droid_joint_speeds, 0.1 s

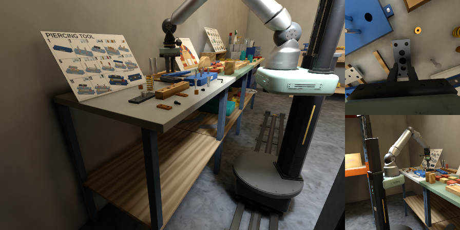R joints 0 42 6 87 -6 51 -131, 624 42 891, 0 0 -100, 66 75 0, 24. Torso joints 505. Base. Camera 421 1015 1020, 18 -91 -38, -98 -19 -3

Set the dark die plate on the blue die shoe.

[0.00, 0.01, 0.00, -0.01, 0.00, 0.01, -0.01, 0.42, 0.001, 0.000, 0.000, 0.00]
